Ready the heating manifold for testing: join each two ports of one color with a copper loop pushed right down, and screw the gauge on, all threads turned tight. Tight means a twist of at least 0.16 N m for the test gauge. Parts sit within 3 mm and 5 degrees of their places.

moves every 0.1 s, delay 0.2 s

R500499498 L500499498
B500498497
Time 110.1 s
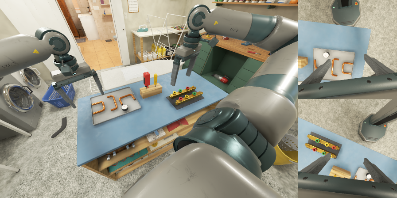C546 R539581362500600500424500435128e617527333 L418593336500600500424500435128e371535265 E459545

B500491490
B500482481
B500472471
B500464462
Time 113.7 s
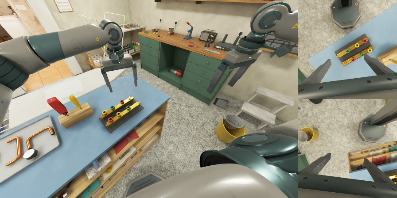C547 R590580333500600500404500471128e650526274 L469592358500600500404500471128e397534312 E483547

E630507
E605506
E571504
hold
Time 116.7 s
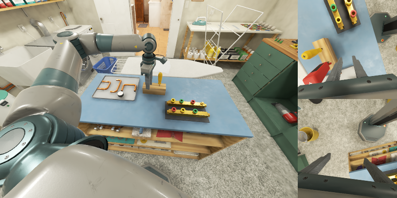C550 R637579233500600500412500548128e637525149 L492614373500600499473500404038e410545362 E528549

L443517537501460501500
L444517537501460501500
L445517538500460500500
L445517539501460500500
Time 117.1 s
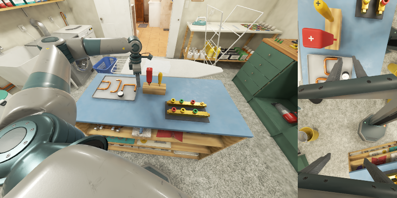C550 R637579233500600500412500548128e637525149 L473620386500600500519500402038e395549356 E528549

L446517541501460500500e482506490
L446517541501460500500e486504492
L448517543501460500500
L448517543501460501500
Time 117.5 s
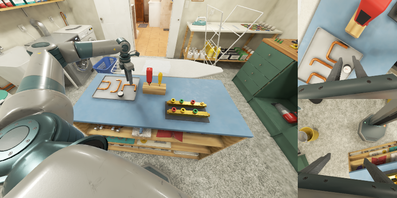C550 R637579233500600500412500548128e638525149 L455626400500600499562499421038e386552351 E528549

L449517544501460501500
L451517544501461501500
L456520541501465500500
L464523534501471500500
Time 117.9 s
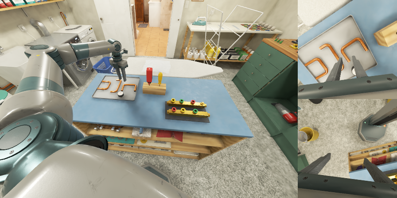C550 R637579233500600500412500548128e638525149 L438632414500600499591500458038e384553350 E528549

L477521522501481500500
L489517511
L497509503
hold
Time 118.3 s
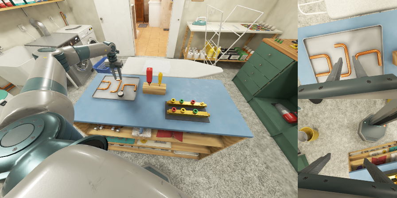C550 R637579233500600500412500548128e638525149 L427640425501600499599499489038e387557351 E528549

L500500499
hold
hold
hold
hold
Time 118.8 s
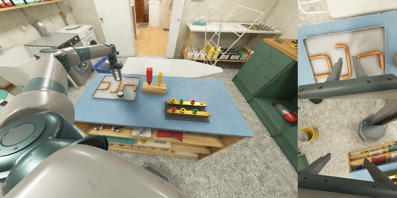C550 R637579233500600500412500548128e638525149 L426642426500600500599500490038e387558352 E528549

L500498498
hold
L500498498
hold
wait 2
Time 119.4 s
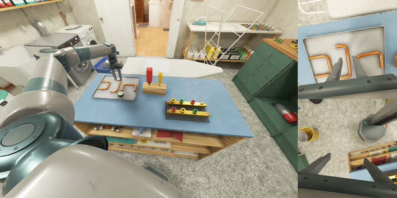C550 R637579233500600500412500548128e638525149 L427642426500600500599500490038e387558351 E528549

R500500499501501500500
R499502501501503501500
R499504503502505502500e504509503
R498506506503508504500e506514505
R498507509504511505500e506516503
R498508511504513506500e507518504
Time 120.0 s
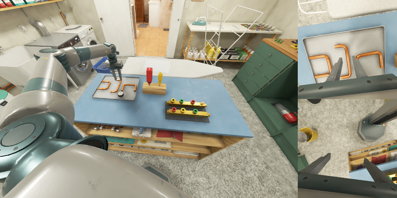C550 R637580234499600501414499550128e638526149 L427642426500600500599500490038e387558351 E528549

R497510514504515507500e509522506
R496512517505517509500e510527509
R495513521505520510500e511530511
R494514524505522512500e511531513 L500499499
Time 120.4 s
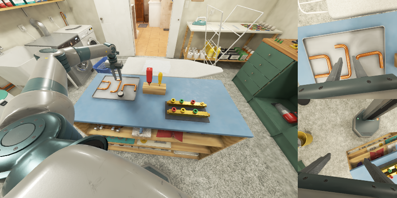C550 R636582238493600506422491562128e640532150 L427641426500600500599500490038e387558351 E528549

R492514527504523513500e512534515
R490514531504524515500
R488514535503525516500
R486514538501526518500e514540526
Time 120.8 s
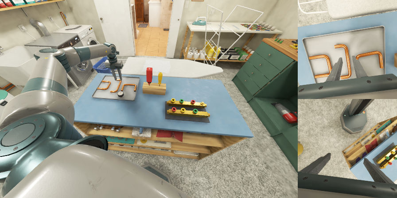C550 R634587246482597514441478578128e643541153 L427641426500600500599500490038e387558351 E528549

R484513542500527519500e514540531
R482511545498527520500e513537535
R479510549497527521500e512536538 Le503498501
R476508551495527522500e511533544
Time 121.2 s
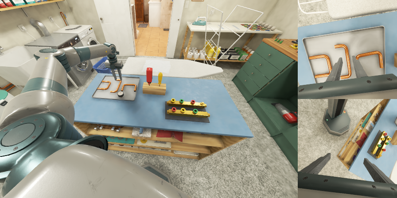C550 R630592259469592523473468591128e647554161 L427642426500600500599500490038e387558351 E528549

R473506553493527523500e509532546
R470504555490526523500e508530550
R467502556489525523500e507525554
R464500557487524522500e505522557
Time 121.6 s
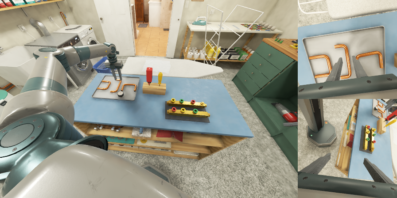C550 R623595276455584530511471595128e651565174 L427641425500600500599500490038e387557351 E528549

R461498557485523522500e503519560
R459495557483522521500e501515561
R456494556482521520500e499510562
R454492554481520519500e497505563
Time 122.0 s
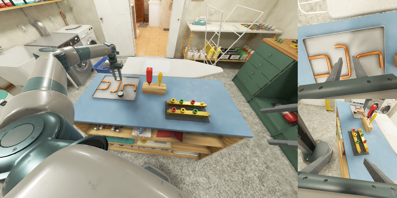C550 R613596293444576533539489591128e653573192 L427641425500600500599500490038e387557351 E528549

R452491552480519518500e495500562
R451490549479518516500e492497563
R450489546478517514500e490494561
R449489543478516512500e488490560
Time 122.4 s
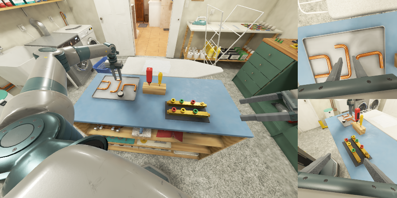C550 R596594314434568531560524576128e653575213 L426641425500600500599500490038e387557351 E528549

R450490540478516511500e486487558
R451490537478515509500e485485554
R452490534479515507500e483483552
R454491530480514506500e482482549
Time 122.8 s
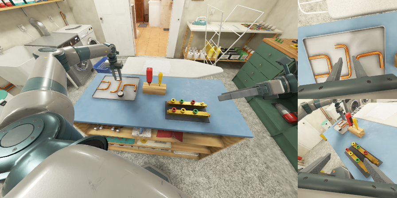C550 R580591329429565526567552554128e649572233 L426641425500600500599500490038e387557351 E528549

R456492527481514504500e481480546
R459493523482513503500e481482541
R462493521483513502500e481480538
R465494518485512502500e482481533
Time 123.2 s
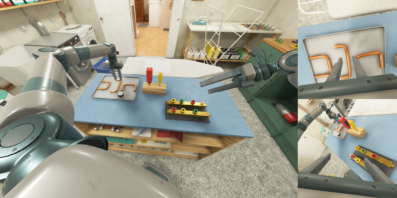C550 R566588339427565522569566531128e644566249 L426642425500600500599500490038e387557351 E528549

R468495516486511501500e482483530
R471496513488510501500e483483527
R475497511489508500500
R479498509491508500500
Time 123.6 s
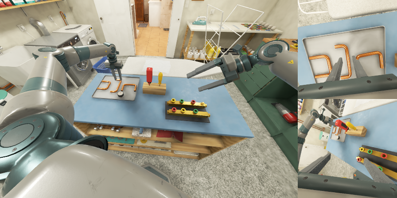C550 R553586347429567519569572506128e638559261 L427641425500600500599500490038e387557350 E528549

R483497507493506500500
R486498505494505500500
R490498503496504500500
hold
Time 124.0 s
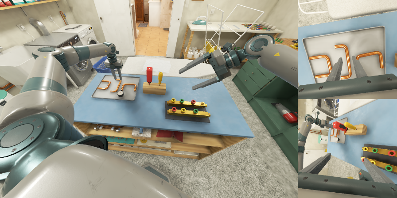C550 R544585352430570517569572489128e633554268 L427641425500600500599500490038e387556350 E528549

R497499500499502500500
hold
hold
hold
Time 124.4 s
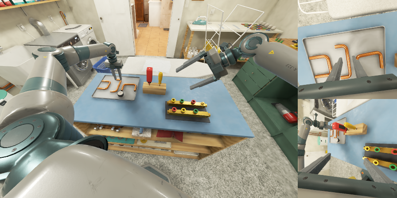C550 R541585353431570517569571483128e632552270 L427641425500600500599500490038e387556350 E528549

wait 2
R501498497
hold
R501497497
R501498497
hold
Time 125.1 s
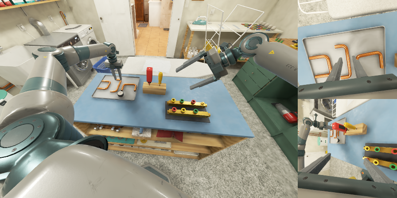C550 R541585353431571517568571483128e632552270 L427641425500600500599500490038e387556350 E528549

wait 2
L500504498
L500509498
L500516498
L501520499
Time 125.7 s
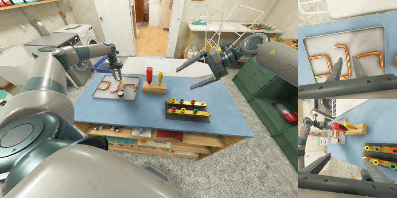C550 R541585353431571517568571483128e632552270 L427641425500600500599500490038e387557350 E528549

L501523499
L501522499
L500518498
L500512498
